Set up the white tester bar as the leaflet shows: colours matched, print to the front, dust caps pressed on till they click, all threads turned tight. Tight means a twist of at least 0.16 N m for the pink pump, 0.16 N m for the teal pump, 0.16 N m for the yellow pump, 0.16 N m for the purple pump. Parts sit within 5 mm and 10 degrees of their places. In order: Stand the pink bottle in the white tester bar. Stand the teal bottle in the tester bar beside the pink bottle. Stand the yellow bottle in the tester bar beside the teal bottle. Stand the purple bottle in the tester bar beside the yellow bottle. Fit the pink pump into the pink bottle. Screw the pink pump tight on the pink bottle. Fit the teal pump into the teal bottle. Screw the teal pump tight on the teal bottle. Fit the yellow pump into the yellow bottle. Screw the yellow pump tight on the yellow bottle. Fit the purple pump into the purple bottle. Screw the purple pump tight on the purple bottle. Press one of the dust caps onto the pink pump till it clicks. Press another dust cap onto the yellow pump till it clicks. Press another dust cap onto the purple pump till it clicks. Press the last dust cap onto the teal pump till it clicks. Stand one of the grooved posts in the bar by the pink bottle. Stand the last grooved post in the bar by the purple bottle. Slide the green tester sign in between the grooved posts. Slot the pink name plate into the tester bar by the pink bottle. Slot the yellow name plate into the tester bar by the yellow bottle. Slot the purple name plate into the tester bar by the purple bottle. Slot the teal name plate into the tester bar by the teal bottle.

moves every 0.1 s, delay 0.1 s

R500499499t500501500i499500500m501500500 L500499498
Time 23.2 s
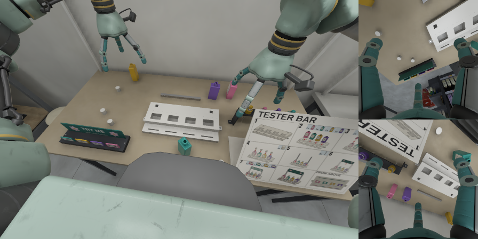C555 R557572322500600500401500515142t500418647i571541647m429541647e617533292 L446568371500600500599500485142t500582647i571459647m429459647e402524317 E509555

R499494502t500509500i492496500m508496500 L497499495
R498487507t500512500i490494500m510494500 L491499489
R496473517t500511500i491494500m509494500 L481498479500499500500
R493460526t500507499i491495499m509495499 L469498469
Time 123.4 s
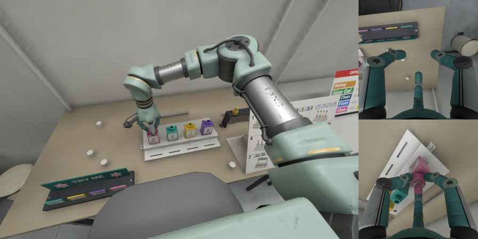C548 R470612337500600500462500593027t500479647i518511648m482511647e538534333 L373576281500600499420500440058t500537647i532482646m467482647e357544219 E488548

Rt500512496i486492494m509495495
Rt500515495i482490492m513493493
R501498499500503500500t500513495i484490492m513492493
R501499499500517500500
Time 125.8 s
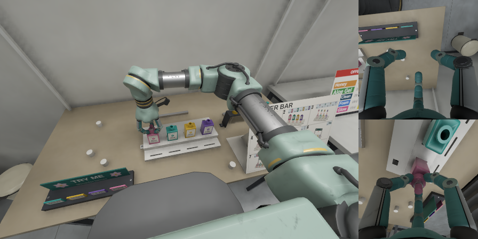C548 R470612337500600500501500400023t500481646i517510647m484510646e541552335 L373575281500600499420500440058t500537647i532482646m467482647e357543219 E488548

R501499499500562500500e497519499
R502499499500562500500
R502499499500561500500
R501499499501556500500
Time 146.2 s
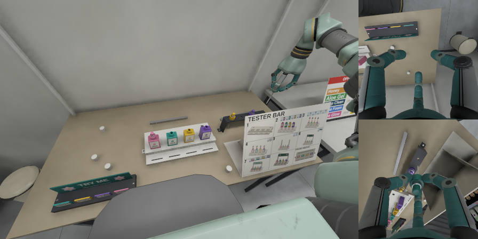C548 R619588381500600500521500402025t500478646i515508646m482510646e614536311 L373572281500600499420500440058t500537647i532482646m467482647e356542220 E488548

R500475498e497477503 L500475498e500475502
R500476498e497478503 L500477498e500477502
R500477498e497479503 L500477498e500477502
R500479498e497480503 L500479499e499478503
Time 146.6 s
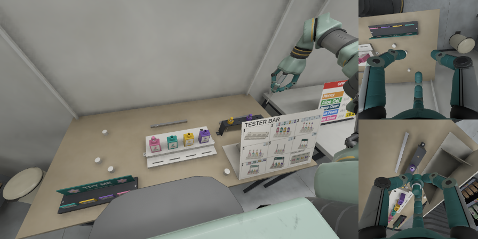C548 R619588381500600500521500402025t500478646i515508646m482510646e614535311 L373572281500600499420500440058t500537647i532482646m467482647e356541219 E488548

R500483498e498482503 L500483499e500480501
R500490498e498488503 L500490499e499486501
hold
hold
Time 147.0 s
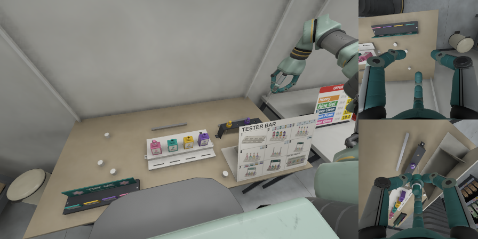C548 R619589381500600500521500402025t500478646i515508646m482510646e614536311 L373573281500600499420500440058t500537647i532482646m467482647e356542219 E488548

Ri491495496m509492495
hold
hold
R491498496500497500500
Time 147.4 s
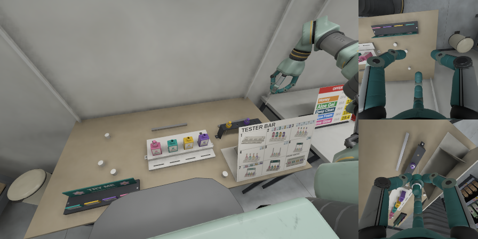C548 R619590381500600500521500402025t500478646i515509646m481510646e614537311 L373574281500600499420500440058t500537647i532482646m467482647e356543219 E488548

R481498493500493500500
R464498487500485500500
R450499483500478500500
R438499479500469500500
